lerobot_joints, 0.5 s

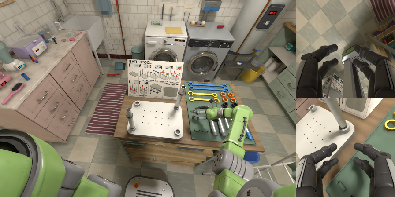R joints 28 -3 60 32 83 -108 56, 570 -245 107, 35 66 -67, 70 -66 -29, 35, tips 18 -25 147, 18 26 146, -18 25 146, -18 -25 147. L joints 78 -20 76 55 58 -145 125, 162 589 157, 0 0 -100, 82 -58 0, 34, tips 18 25 147, 18 -25 147, -18 -25 147, -18 25 147. Torso joints 805. Base. Head 8 52. Camera 107 10 805, 61 8 -79, 14 -99 0
{"right_j1.pos": 28.0, "right_j2.pos": -3.2, "right_j3.pos": 59.7, "right_j4.pos": 31.7, "right_j5.pos": 82.7, "right_j6.pos": -108.0, "right_j7.pos": 55.6, "right_grip.pos": 28, "right_thumb_x.pos": 18.3, "right_thumb_y.pos": -25.3, "right_thumb_z.pos": 146.8, "right_index_x.pos": 18.4, "right_index_y.pos": 25.6, "right_index_z.pos": 146.3, "right_middle_x.pos": -18.4, "right_middle_y.pos": 25.2, "right_middle_z.pos": 146.1, "right_ring_x.pos": -18.4, "right_ring_y.pos": -25.3, "right_ring_z.pos": 146.6, "left_j1.pos": 78.3, "left_j2.pos": -20.1, "left_j3.pos": 76.4, "left_j4.pos": 55.3, "left_j5.pos": 57.8, "left_j6.pos": -145.3, "left_j7.pos": 124.5, "left_grip.pos": 27, "left_thumb_x.pos": 18.4, "left_thumb_y.pos": 25.1, "left_thumb_z.pos": 146.6, "left_index_x.pos": 18.4, "left_index_y.pos": -24.6, "left_index_z.pos": 146.8, "left_middle_x.pos": -18.4, "left_middle_y.pos": -24.6, "left_middle_z.pos": 146.8, "left_ring_x.pos": -18.4, "left_ring_y.pos": 25.5, "left_ring_z.pos": 146.9, "t1.pos": 805.3, "forward.pos": 0.0, "left.pos": 0.0, "turn_left.pos": 0.0, "pan.pos": 7.8, "tilt.pos": 52.0}

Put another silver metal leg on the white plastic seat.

{"right_j1.pos": 20.8, "right_j2.pos": 0.7, "right_j3.pos": 67.3, "right_j4.pos": 27.8, "right_j5.pos": 44.5, "right_j6.pos": -113.3, "right_j7.pos": 92.0, "right_grip.pos": 28, "right_thumb_x.pos": 18.3, "right_thumb_y.pos": -25.2, "right_thumb_z.pos": 146.3, "right_index_x.pos": 18.4, "right_index_y.pos": 25.4, "right_index_z.pos": 146.2, "right_middle_x.pos": -18.4, "right_middle_y.pos": 24.7, "right_middle_z.pos": 146.0, "right_ring_x.pos": -18.4, "right_ring_y.pos": -24.8, "right_ring_z.pos": 146.5, "left_j1.pos": 78.3, "left_j2.pos": -20.2, "left_j3.pos": 76.4, "left_j4.pos": 55.4, "left_j5.pos": 57.8, "left_j6.pos": -145.3, "left_j7.pos": 124.5, "left_grip.pos": 27, "left_thumb_x.pos": 18.4, "left_thumb_y.pos": 25.1, "left_thumb_z.pos": 146.6, "left_index_x.pos": 18.4, "left_index_y.pos": -24.6, "left_index_z.pos": 146.9, "left_middle_x.pos": -18.4, "left_middle_y.pos": -24.6, "left_middle_z.pos": 146.9, "left_ring_x.pos": -18.4, "left_ring_y.pos": 25.7, "left_ring_z.pos": 146.9, "t1.pos": 805.3, "forward.pos": 0.0, "left.pos": 0.0, "turn_left.pos": 0.0, "pan.pos": 7.8, "tilt.pos": 52.0}
